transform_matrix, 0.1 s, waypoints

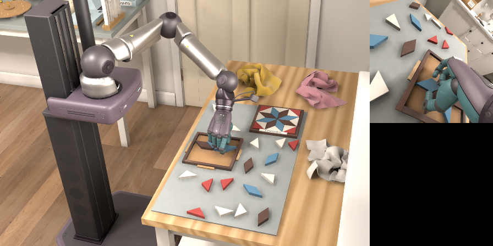R 500 17 14, 2 0 -100, 0 -100 0, 21, tips 16 22 107, 17 72 108, 6 44 74, -10 40 66, -21 39 60. Base. Camera 891 -1338 1123, -30 76 -57, 94 32 -7
matrix: 1.000 0.003 0.023 0.500 0.003 -1.000 -0.002 0.017 0.023 0.002 -1.000 0.014; gripper: 0.021; thumb: 0.016 0.022 0.107; index: 0.017 0.072 0.108; middle: 0.006 0.044 0.074; ring: -0.010 0.040 0.066; little: -0.021 0.039 0.060
base: 0.000 0.000 0.000

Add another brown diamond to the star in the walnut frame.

matrix: 0.967 0.254 -0.002 0.549 0.254 -0.967 0.003 -0.056 -0.002 -0.003 -1.000 0.045; gripper: 0.022; ring: -0.010 0.041 0.066
